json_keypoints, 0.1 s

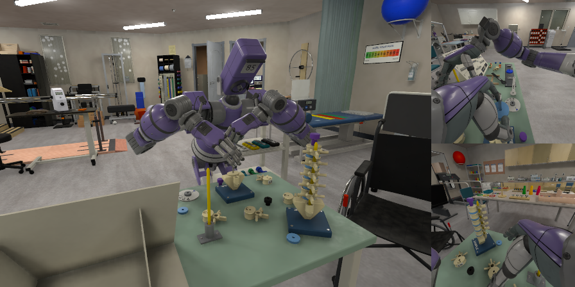R 540 -220 231, -7 57 -82, 99 13 0, 96, tips 15 -12 123, 21 106 124, 4 106 125, -13 107 122. L 391 -138 225, -51 -16 -84, -30 95 -1, 20, tips 17 -22 107, 17 -70 108, 6 -44 67, -10 -42 60. Base. Camera 1179 -527 473, -89 36 -28, 38 92 -2
{"right": {"points": [548.5, -287.8, 329.0, 482.6, -227.0, 230.5, 597.6, -212.2, 230.9], "thumb": [15.0, -12.1, 123.1], "index": [21.1, 105.7, 124.2], "middle": [4.0, 106.4, 125.3], "ring": [-12.5, 106.8, 121.6]}, "left": {"points": [452.1, -117.9, 326.6, 385.1, -118.6, 225.1, 397.0, -156.7, 225.3], "thumb": [17.2, -22.0, 106.9], "index": [16.8, -70.3, 107.7], "middle": [6.2, -43.6, 67.0], "ring": [-10.3, -41.9, 59.7]}, "base": [0.0, 0.0, 0.000]}

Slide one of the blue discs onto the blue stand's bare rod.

{"right": {"points": [548.5, -287.7, 329.1, 482.6, -226.9, 230.5, 597.6, -212.1, 230.9], "thumb": [14.9, -12.0, 123.1], "index": [21.1, 105.6, 124.3], "middle": [3.9, 106.3, 125.3], "ring": [-12.6, 106.7, 121.6]}, "left": {"points": [452.9, -117.5, 277.4, 386.4, -119.8, 175.9, 397.3, -154.8, 176.2], "thumb": [17.0, -23.6, 106.3], "index": [17.8, -66.3, 106.8], "middle": [6.2, -44.0, 66.5], "ring": [-10.3, -41.9, 59.3]}}
